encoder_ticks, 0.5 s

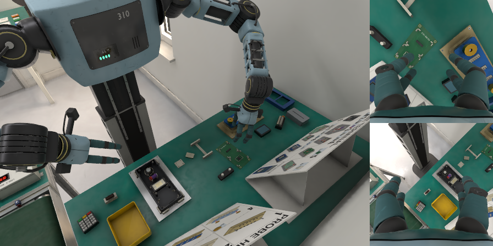R joints 29 71 -33 129 108 -95 7, 283 -201 271, -38 39 -84, 72 70 0, 112, tips 19 -66 131, 19 66 131, -19 66 131, -19 -66 131. L joints 39 66 -66 106 73 -73 -5, 383 285 82, -9 -11 -99, -74 67 -1, 65, tips 19 41 131, 19 -40 131, -19 -40 131, -19 40 131. Torso joints 861. Base. Camera 726 -189 741, -57 37 -73, 60 80 -6
2373,2858,1677,3515,3282,964,2130,112,19,-66,131,19,66,131,-19,66,131,-19,-66,131,2493,2795,1294,3254,2878,1214,1994,65,19,41,131,19,-40,131,-19,-40,131,-19,40,131,861,0,0,2048

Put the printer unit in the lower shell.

2373,2857,1677,3515,3281,964,2130,112,19,-66,131,19,66,131,-19,66,131,-19,-66,131,2477,2909,1319,3116,2936,1278,1591,65,19,41,131,19,-41,131,-19,-40,131,-19,40,131,861,0,0,2048
